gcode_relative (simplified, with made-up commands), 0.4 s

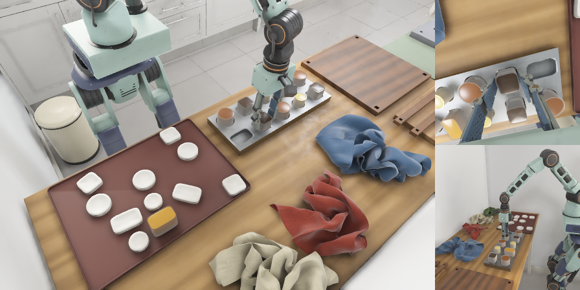R 496 228 57, 0 -1 -100, -3 -100 1, 50. Base. Camera 868 -256 669, -48 40 -78, 62 79 2

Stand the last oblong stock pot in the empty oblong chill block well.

G91 G1 X-0.6 Y-0.3 Z5.1 A0.0 B0.0 C0.0 S54.0
